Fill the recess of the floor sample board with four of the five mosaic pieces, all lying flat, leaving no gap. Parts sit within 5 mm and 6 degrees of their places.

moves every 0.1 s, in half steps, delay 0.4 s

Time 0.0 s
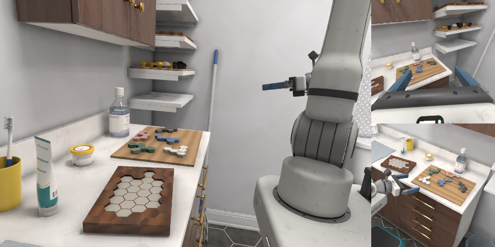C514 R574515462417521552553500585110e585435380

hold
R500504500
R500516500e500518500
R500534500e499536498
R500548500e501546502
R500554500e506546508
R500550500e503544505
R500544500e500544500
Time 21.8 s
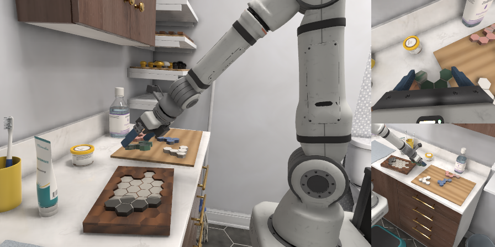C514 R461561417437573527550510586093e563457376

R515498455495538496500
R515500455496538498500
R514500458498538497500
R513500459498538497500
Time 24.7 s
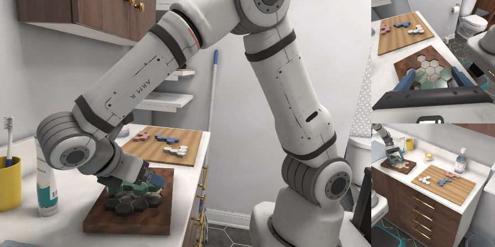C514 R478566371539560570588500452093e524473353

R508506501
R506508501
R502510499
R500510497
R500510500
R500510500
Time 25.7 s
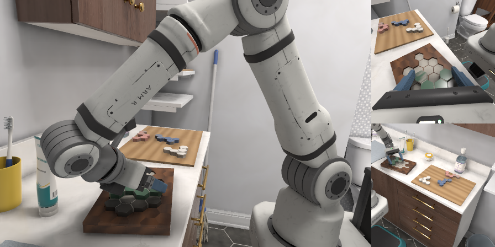C514 R479570371538560570588500452093e523474352

R500504500500500500500
R500498500
hold
hold
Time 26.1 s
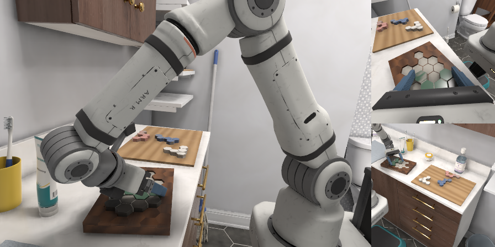C514 R479572371539560570588500452093e522474352

hold
hold
hold
R502500499500500500512
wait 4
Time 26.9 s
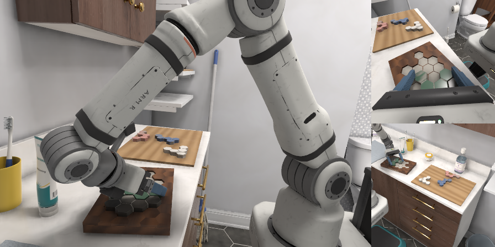C514 R479572371539560570588500452093e522474352

hold
R500482507498500504500
R497466517495498511500
R494458543490492514500
R489462567488486514460
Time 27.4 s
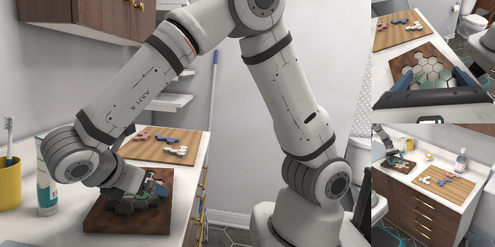C514 R479572371539560570588500452105e522474352

R484470590489482513460
R483478600491480511460
R482486606491478509460
R481488607493476507460
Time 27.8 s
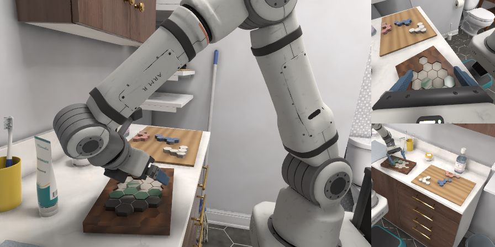C514 R478565377532566568589504455105e528470355

R481492607497476507464
R481494607499476506500
R482496609500476503500
R482498609501474502500
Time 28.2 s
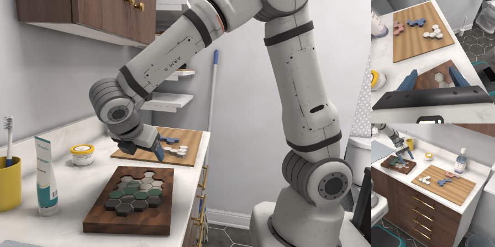C514 R474561398517573567594508468077e538464365

R482500609503474500500
R481500607502474499500
R481502607503474498500
R481504607505472497500
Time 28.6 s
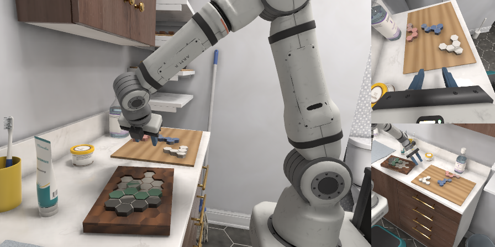C514 R470560421503574567598510484045e543462373

R481508607505472497500
R480508610507472495500
R482510609508470494500
R481512604508470494500
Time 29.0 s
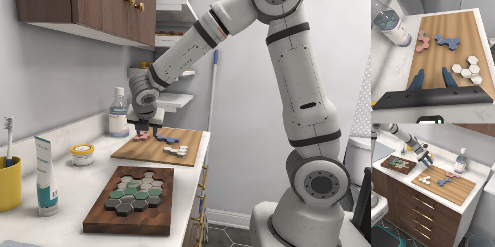C514 R466560443491573568600509503046e543463380

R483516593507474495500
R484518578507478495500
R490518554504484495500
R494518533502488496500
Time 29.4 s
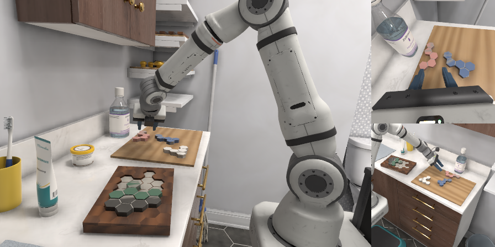C514 R462562466480571568597505524046e540465389

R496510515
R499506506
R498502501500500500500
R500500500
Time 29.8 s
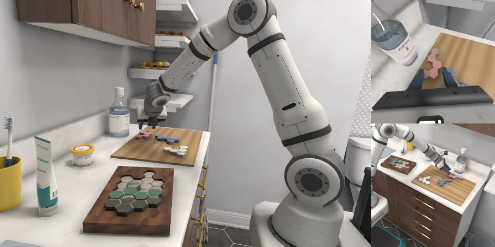C514 R459566480473570567593500537045e537469398

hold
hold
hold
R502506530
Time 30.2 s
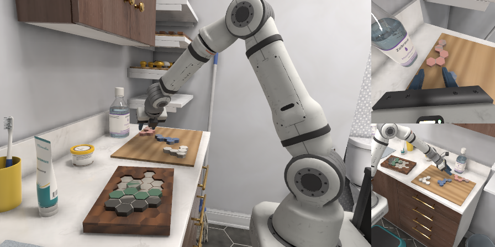C514 R459567481472569566592500539045e536470400

R506510560500502500500
R507514576
R508514573500502500500
R507512571
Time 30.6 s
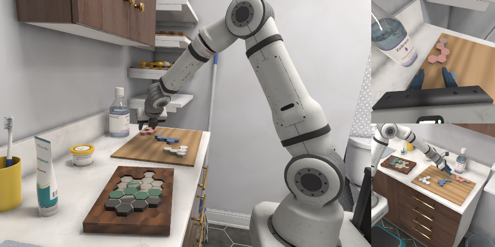C514 R459567482472569566592500539045e536470399

R507512569500502500500
R505518545
R501522519
R498516504
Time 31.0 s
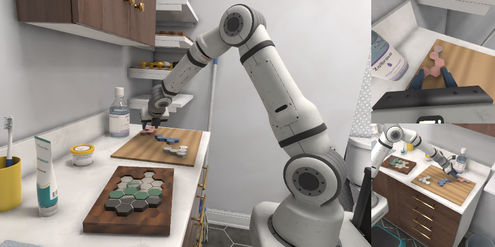C514 R460570497473570566593500538045e534474407

R500512500
hold
hold
hold
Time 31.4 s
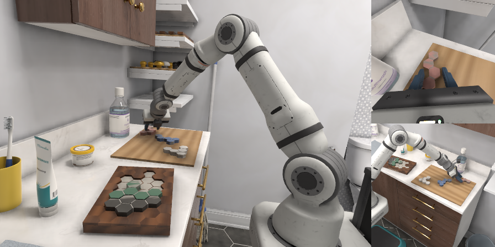C514 R461574505473570567593500537045e532478414

hold
R500488500501500502500
R502476499
R506462498501500502500
R506458498501502502500
R507462495
